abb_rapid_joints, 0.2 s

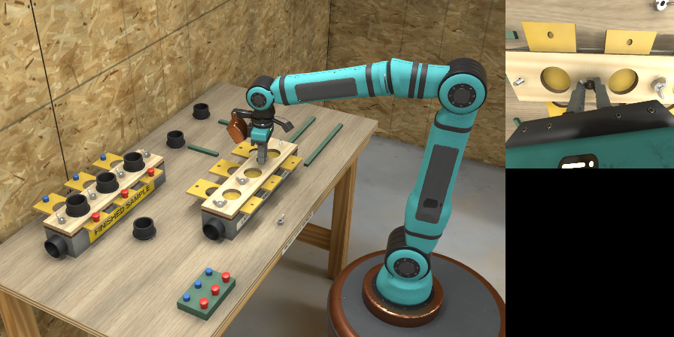R joints -8 -10 115 0 75 -3, 538 68 110, 0 0 -100, -18 98 0, 19. Base. Camera -120 1549 1157, 35 -75 -56, -91 -42 -1
MoveAbsJ [-8.0,-10.3,115.3,0.2,74.9,-2.7], vmax, fine, tool0;
g_MoveTo 18.6;
Set_base [0.0,0.0,0.0];

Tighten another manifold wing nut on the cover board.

MoveAbsJ [-8.0,-10.3,115.3,0.2,75.0,-1.8], vmax, fine, tool0;
g_MoveTo 0.0;
Set_base [0.2,0.1,0.0];
